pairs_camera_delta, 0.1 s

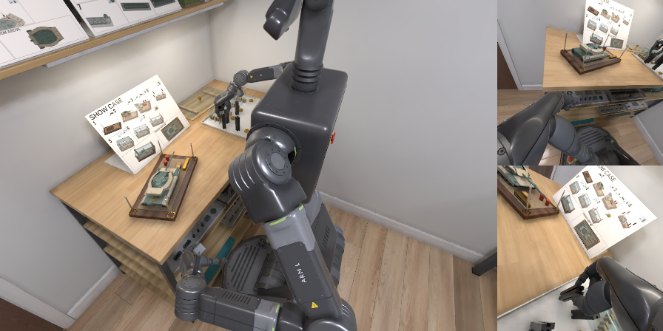R -135 -262 1297, -1 71 70, -99 8 -10, 4, tips 15 33 124, 18 60 125, 7 44 66, -10 40 58, -21 38 54. L -128 281 784, 47 6 88, 86 18 -47, 96, tips 15 12 123, 21 -106 124, 4 -106 125, -13 -107 122, -28 -104 102. Base. Camera 804, 1 -71 -70

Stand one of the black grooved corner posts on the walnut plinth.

R: position x=+0 y=-2 z=-2 grip=-4 thumb thumb_x=+3 thumb_y=+19 thumb_z=-7 index index_x=+1 index_y=-20 index_z=-8 middle middle_x=+0 middle_y=+0 middle_z=+1 ring ring_x=+0 ring_y=+0 ring_z=+0 little little_x=+1 little_y=+0 little_z=+0 | L: position x=+0 y=+0 z=+0 rotation rx=+0.1 ry=+0.0 rz=+0.0 | base forward=+0 left=+0 turn_left=+0.0
